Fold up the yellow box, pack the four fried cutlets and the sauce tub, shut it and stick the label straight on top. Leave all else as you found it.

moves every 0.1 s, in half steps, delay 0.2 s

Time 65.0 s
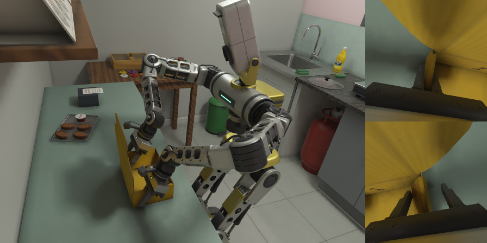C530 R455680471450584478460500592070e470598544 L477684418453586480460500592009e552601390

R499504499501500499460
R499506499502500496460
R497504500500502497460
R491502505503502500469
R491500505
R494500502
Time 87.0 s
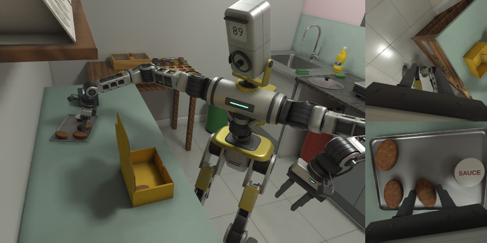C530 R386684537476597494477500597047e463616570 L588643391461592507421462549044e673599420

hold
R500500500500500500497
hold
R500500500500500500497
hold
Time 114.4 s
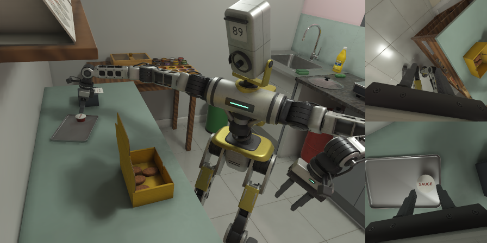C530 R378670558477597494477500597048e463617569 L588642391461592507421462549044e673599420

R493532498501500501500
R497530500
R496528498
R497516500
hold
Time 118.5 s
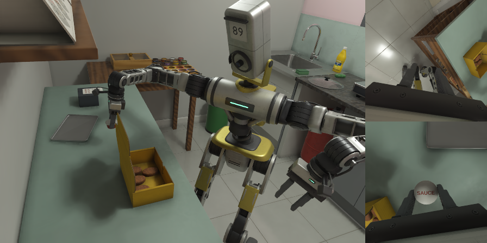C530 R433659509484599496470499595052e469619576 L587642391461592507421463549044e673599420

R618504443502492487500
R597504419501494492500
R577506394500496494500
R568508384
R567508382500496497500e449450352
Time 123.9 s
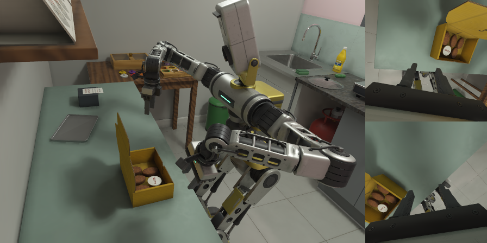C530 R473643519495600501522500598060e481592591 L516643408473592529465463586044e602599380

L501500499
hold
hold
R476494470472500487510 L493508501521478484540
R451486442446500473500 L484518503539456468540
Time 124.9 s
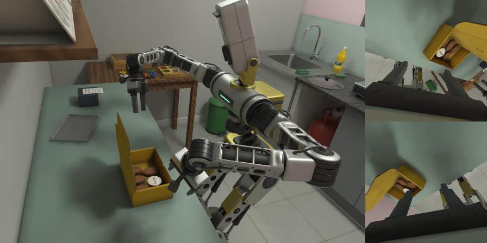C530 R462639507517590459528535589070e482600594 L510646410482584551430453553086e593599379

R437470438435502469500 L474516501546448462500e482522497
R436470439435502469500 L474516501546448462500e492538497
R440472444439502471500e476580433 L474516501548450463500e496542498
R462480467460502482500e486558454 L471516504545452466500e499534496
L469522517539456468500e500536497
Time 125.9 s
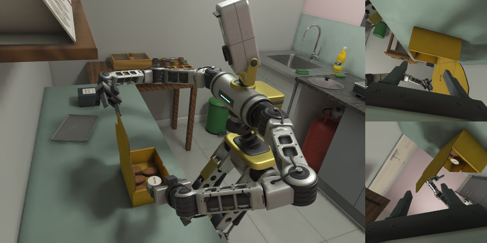C530 R440629485539524411552574543070e475622579 L494659421464547581409500459086e584615379

L498540504e493522504
L501530499
L503528495
hold
hold
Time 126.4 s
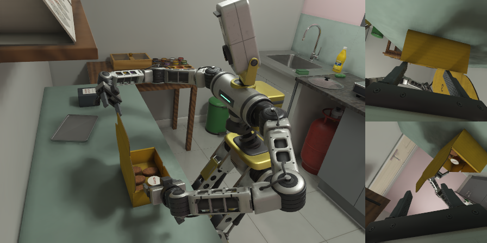C530 R440629486539524411552574543070e475622579 L492666427464545582408500460086e580621379

hold
R497500497
R495500494
hold
hold
R497502497
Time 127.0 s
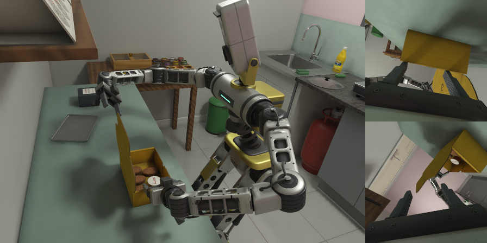C530 R440629485539524411552574543070e475622579 L492666427464544582408500460086e580621379

hold
R499502496
R510502472
R525502443e494522476
R531502427e494528466
R530502425e492522461
R530502425500500500500e491506463
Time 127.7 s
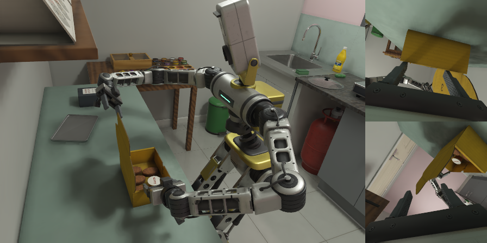C530 R443629479539525411552574543070e474624576 L492666427464544582408500460086e580621379

R530502425499498501500
R519502449494496514500
R507508478487492530500
R499510499483490542500
R497510500482488543500
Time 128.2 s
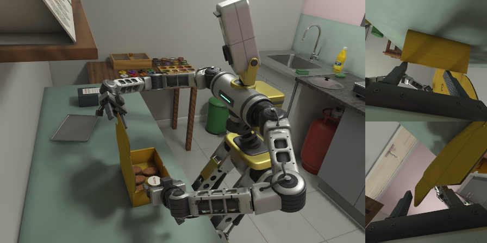C530 R451629461540524411548577542070e473627567 L492666427464544582408500460086e580621379

R503508500483488542500
R507504502484490539500
R511504504485490537500
R508504503485490537500e504506510
R505508503485490537500e504506510
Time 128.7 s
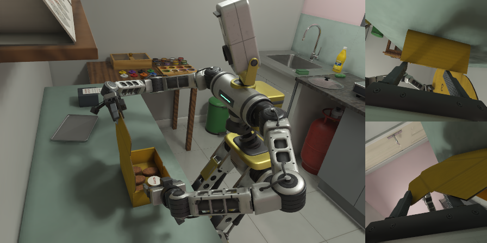C530 R453630462539524411512594531070e474631567 L492666427464544582408500460086e580621379

R505512506484490536500
R507516505485490535500
R505520503486492536500
R505532503486490536500
R507546505486490539500
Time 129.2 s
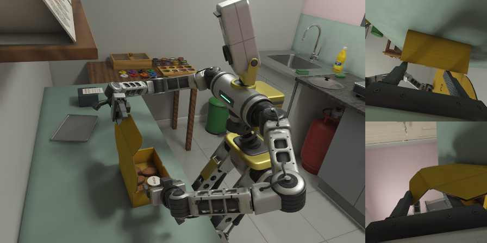C530 R456631463539524411479596516069e475634569 L492667427463544582409500459086e580621379

R505560503490492528500
R500566500496496511500
R495562497505500493500
R492556497511504482500e504510496
R493538495509504484500e501502499
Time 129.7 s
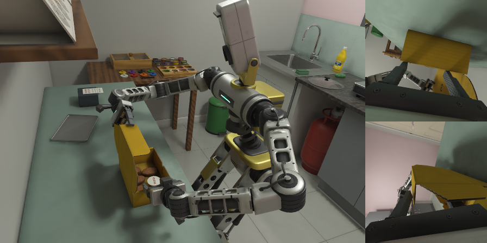C530 R458641464539523411456590504070e478641571 L492667427464544582409500459086e580621379

R494526500
R487502525501500504500
R477486558498496515500
R464478588495496515500
R456482604497498508500
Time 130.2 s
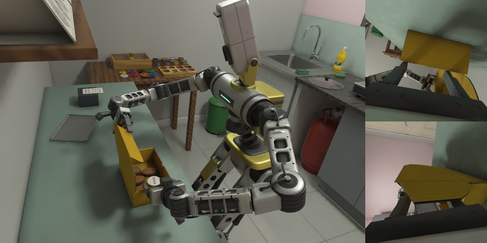C530 R457647466539523411462592507071e479642572 L492667427464544582409500459086e580621379

R457490581504506489500e509480543
R462500547510516469500
R468506518516524454500
R469512501519530443500
R471514491521532436500
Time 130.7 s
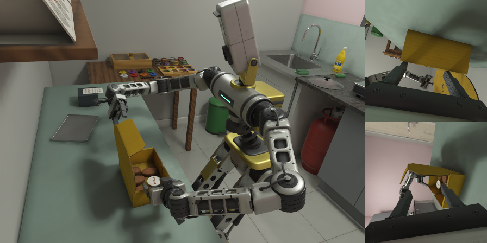C530 R447643487537523410465593509070e481638583 L492667427464544582409500459086e580621379

R469514490521534436500
R471516491521534436500
R472518493521534436500e495482507
R471516491519534437500e494478505
R471516491519534437500e493478501
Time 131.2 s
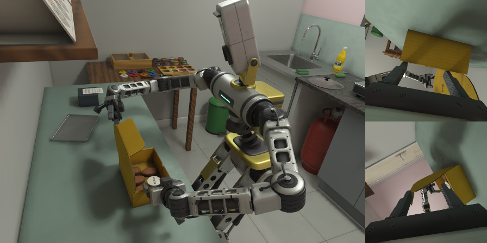C530 R439646486522525406525592530070e481636585 L492667427464544582409500459086e580621379

R472518493521532436500e492478497
R471518494521532436500e491478492
R472518493519534437500e489476491
R475518493519534437500e487472488
R476518494521534436500
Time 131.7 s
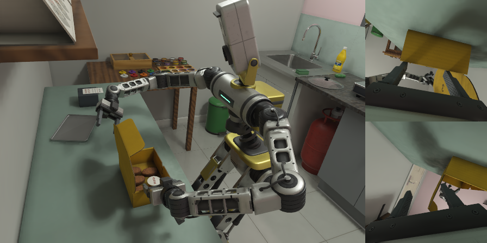C530 R432651484510534407579554529070e479630585 L492667427464544582409500459086e580621379

R475518493519532437500
R482514495514522458500
R493506498507510483500
R497502500502502496500
hold
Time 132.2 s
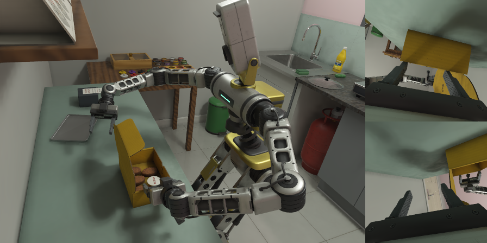C530 R426655483506546412600502508070e475624580 L492667427464544582409500459086e580621379

hold
hold
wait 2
R500504500
hold
hold
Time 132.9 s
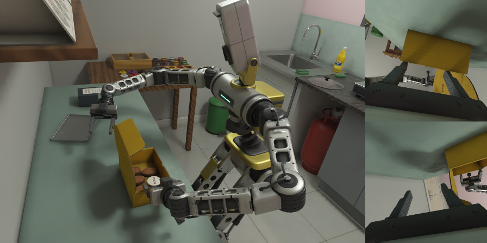C530 R426655483506547412600500507070e475624580 L492667427464544582409500459086e580621379

hold
R506502471500496500500
R516502446500492500500
R530502449500488500500
R540502473500486500500
R553502488500480500500
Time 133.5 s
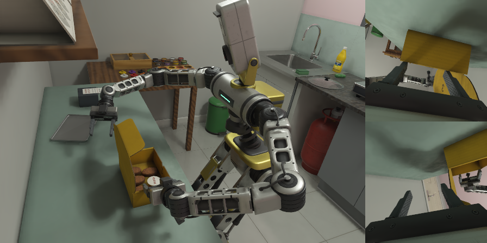C530 R428655478509547412600500510070e474624576 L492667427464544582409500459086e580621379

R564502491500474500500
R568502480501472499500e498494494
R564502464501472499500
R556502448500476500500
R542502442500482500500
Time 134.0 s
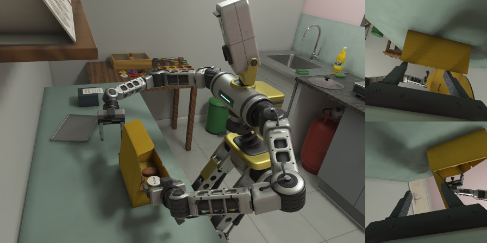C530 R443655474525547415596500529069e474625575 L492667427464544582409500460086e580621379

R529502437
R515500436499496499500
R503502458
R498502483
hold
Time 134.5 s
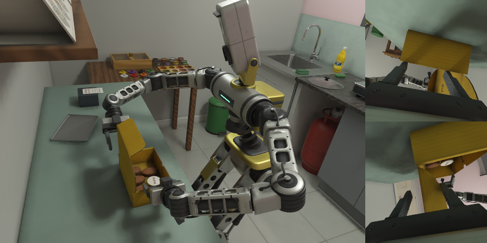C530 R453655459537547420591500542070e472626563 L492667427464544582409500460086e580621379

hold
R497502497501502499460
R497502497501502499460
R497502497501500501460
R496502498501500501471
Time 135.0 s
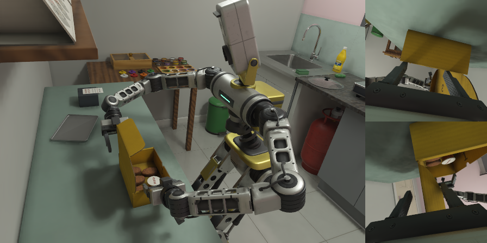C530 R453655457537547420591500542069e472626562 L492667427464544582409500460086e580621379

hold
R497504500500502500497
hold
hold
hold
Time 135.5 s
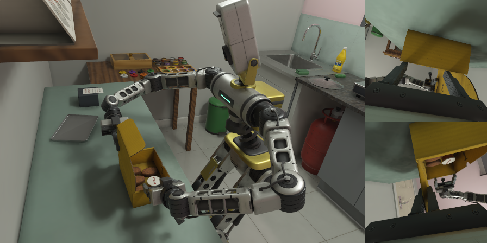C530 R453655457537547420591500542008e472625562 L492667427464544582409500459086e580621379

hold
L505498493493498498484
L509470486
R497504500500502500500 L524448449496498498500
L531444414497498500500
L504460403499490501500
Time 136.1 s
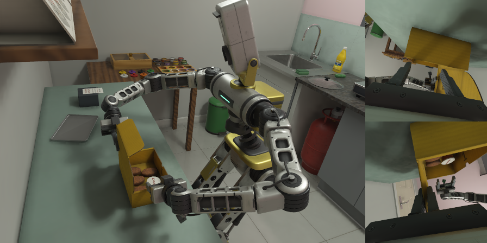C530 R453655457537547420591500542008e472626562 L493663425463546581409500459070e582620379

L463476410500482500500
L420488419500474500500
L395498424500468500500e430520509
L385502425500464500500e425530515
L392504430500466500500e421526519
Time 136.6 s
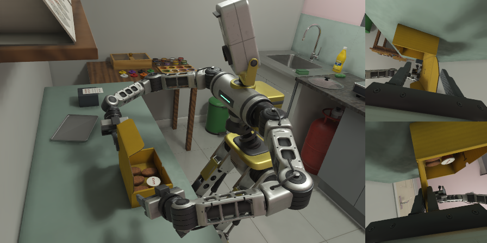C530 R453655457537547420591500542008e472626562 L485654401451547574417500445070e583617379

L432502456500478500500e448512514
L474502486e481506506
hold
hold
L486500526499502501500
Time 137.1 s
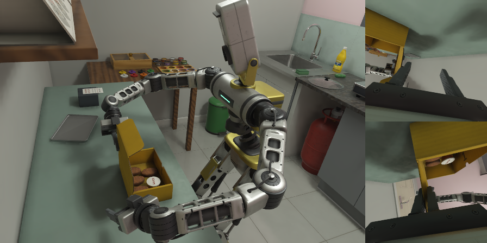C530 R453655457537547420591500542008e472626562 L468655389438547563429501430070e568622382

L477500550499508501500
L490500555500512500500
L513500548500514500500
L532502549500520500500
L541502555500526500500
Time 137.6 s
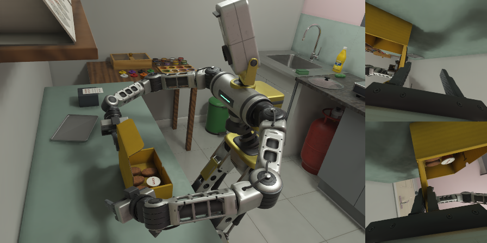C530 R453655457537547420591500542008e472626562 L465655398442547567425500434070e566623383

L532502563500528500500
L519502569501528499500e486498505
L503502572501524499500e473496508
L492502569500520500500
L476500564500512500500
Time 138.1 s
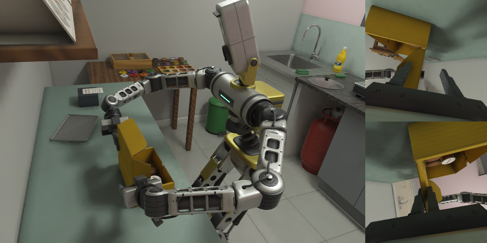C530 R454655458538547420590500543009e472626562 L472655413458547578412500453070e567623382

L464500553
R500502497 L473500530
L490500509
hold
hold
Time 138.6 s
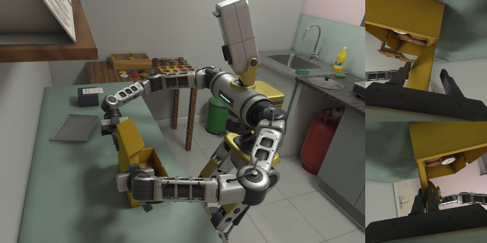C530 R453655457537547420591500542008e472626562 L467655426464547581408500460071e558624386

L499500499500500500460
L499502499500500500460
L500500500500498500460
L500500500500498500475
hold
hold
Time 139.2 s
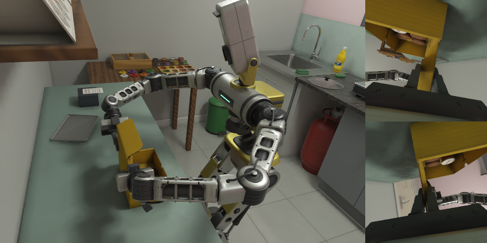C530 R453655457537547420591500542008e472626562 L467655426464547581409500459023e558623386

hold
hold
R497502500500500500538 L497500500500500500538
hold
L500502500
hold
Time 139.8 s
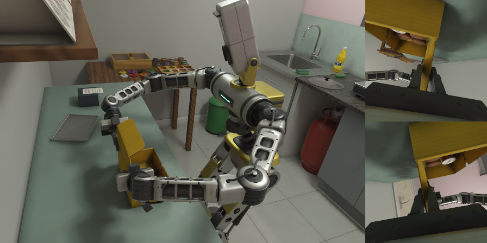C530 R453655457538547420591500542025e472626562 L467655426464547581408500460035e558623386

hold
hold
R500500506500502500500 L506500492
R500500518 L521500481
R498500540500502500500 L532500461
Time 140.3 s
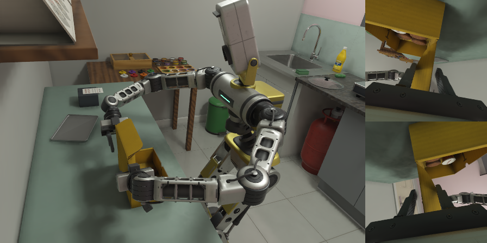C530 R453655457537547420591500542046e472626562 L467655426464547581408500460047e558624386

R489500560 L541500437
R469504568500506500500 L538496429495506507500
R444510560500512500500e507496532 L532490440487516522500
R426522531500520500500 L527484458478528536500
R423540491500526500500 L523480474472538546500e507486496
